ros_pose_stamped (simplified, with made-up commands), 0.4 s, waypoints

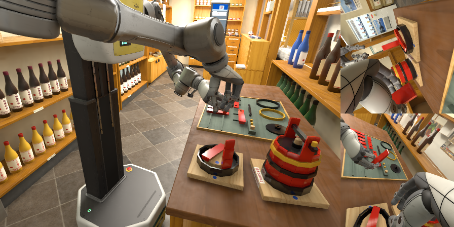R 556 -154 1029, -1 0 -100, 56 83 0, 21, tips 15 32 134, 26 70 135, 7 70 135, -11 44 71. L 544 88 945, 94 16 -31, -17 99 0, 26, tips 15 -29 134, 26 -71 135, 7 -72 135, -11 -47 60. Base. Camera 641 -735 1267, -36 83 -43, 91 42 4
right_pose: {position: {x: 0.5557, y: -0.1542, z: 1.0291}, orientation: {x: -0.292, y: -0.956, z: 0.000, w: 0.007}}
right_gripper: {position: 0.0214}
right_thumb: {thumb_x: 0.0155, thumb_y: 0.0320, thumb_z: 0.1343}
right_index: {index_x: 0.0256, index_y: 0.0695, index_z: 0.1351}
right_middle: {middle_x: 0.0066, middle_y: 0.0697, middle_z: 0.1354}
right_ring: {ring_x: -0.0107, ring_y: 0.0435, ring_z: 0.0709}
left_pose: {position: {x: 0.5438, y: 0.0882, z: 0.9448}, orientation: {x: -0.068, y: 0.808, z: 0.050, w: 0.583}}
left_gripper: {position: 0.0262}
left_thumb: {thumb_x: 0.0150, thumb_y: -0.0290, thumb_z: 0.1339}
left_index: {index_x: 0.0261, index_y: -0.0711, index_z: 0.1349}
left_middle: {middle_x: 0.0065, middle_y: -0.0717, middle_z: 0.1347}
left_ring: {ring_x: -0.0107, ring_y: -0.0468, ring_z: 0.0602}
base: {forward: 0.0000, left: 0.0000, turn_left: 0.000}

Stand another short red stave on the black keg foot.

right_pose: {position: {x: 0.5658, y: -0.0442, z: 1.0480}, orientation: {x: -0.484, y: -0.875, z: 0.005, w: 0.010}}
right_thumb: {thumb_x: 0.0154, thumb_y: 0.0321, thumb_z: 0.1343}
right_index: {index_x: 0.0256, index_y: 0.0696, index_z: 0.1351}
right_ring: {ring_x: -0.0107, ring_y: 0.0435, ring_z: 0.0710}
left_pose: {position: {x: 0.5611, y: 0.0575, z: 0.9504}, orientation: {x: -0.062, y: 0.707, z: 0.063, w: 0.701}}
left_gripper: {position: 0.0114}
left_thumb: {thumb_x: 0.0150, thumb_y: -0.0449, thumb_z: 0.1299}
left_index: {index_x: 0.0247, index_y: -0.0624, index_z: 0.1324}
left_middle: {middle_x: 0.0067, middle_y: -0.0643, middle_z: 0.1318}
left_ring: {ring_x: -0.0107, ring_y: -0.0469, ring_z: 0.0602}
